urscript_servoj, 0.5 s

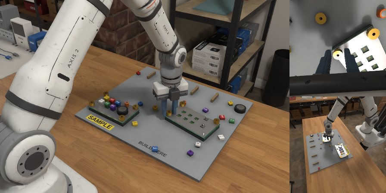R joints 2 37 108 0 35 -59, 575 -19 900, 0 0 -100, 84 -55 0, 27. Torso joints 539. Base. Camera -94 -450 1508, 64 52 -57, 63 -78 0
servoj([0.0376, 0.6494, 1.8812, 0.0023, 0.6120, -1.0284])
rq_move(193)
set_torso([0.539])
set_base([0.000, 0.000, 0.0000])

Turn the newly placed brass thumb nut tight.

servoj([0.0343, 0.6496, 1.8816, -0.0154, 0.6107, -2.1652])
